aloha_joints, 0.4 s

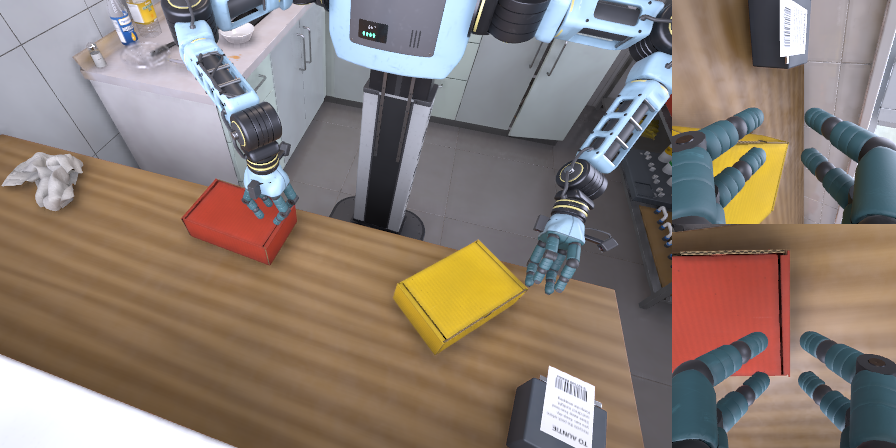R joints 85 33 -99 91 86 -78 -31, 496 -125 136, 0 0 -100, 2 100 0, 23, tips 19 -20 131, 19 20 131, -19 20 131, -19 -20 131. L joints 82 102 -125 115 -66 -19 -37, 460 434 139, 90 -10 -42, 42 -5 91, 30, tips 19 23 131, 19 -23 131, -19 -23 131, -19 22 131. Torso joints 736. Base. Camera 911 182 730, -57 -22 -79, -37 93 1
[1.428, 1.774, -2.188, 2.014, -1.148, -0.330, -0.644, 0.27, 0.019, 0.023, 0.131, 0.019, -0.023, 0.131, -0.019, -0.023, 0.131, -0.019, 0.022, 0.131, 1.490, 0.583, -1.728, 1.588, 1.493, -1.370, -0.534, 0.21, 0.019, -0.020, 0.131, 0.019, 0.020, 0.131, -0.019, 0.020, 0.131, -0.019, -0.020, 0.131, 0.736, 0.000, 0.000, 0.000]

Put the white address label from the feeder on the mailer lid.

[1.461, 1.546, -2.181, 1.668, -1.494, -0.286, -0.140, 0.27, 0.019, 0.023, 0.131, 0.019, -0.024, 0.131, -0.019, -0.023, 0.131, -0.019, 0.023, 0.131, 1.490, 0.583, -1.728, 1.587, 1.493, -1.370, -0.535, 0.21, 0.019, -0.020, 0.132, 0.019, 0.020, 0.131, -0.019, 0.020, 0.131, -0.019, -0.020, 0.131, 0.736, 0.000, 0.000, 0.000]
